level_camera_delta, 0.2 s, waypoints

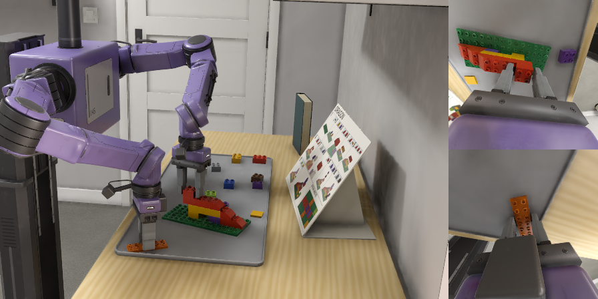R -169 629 1210, -1 100 0, 34 0 -94, 35. L -73 569 1392, 0 100 0, -90 0 43, 41. Base. Camera 655, 1 31 95, 100 -3 0

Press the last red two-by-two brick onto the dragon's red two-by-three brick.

R500501500500500499465 L500495500500501500501 B500500500
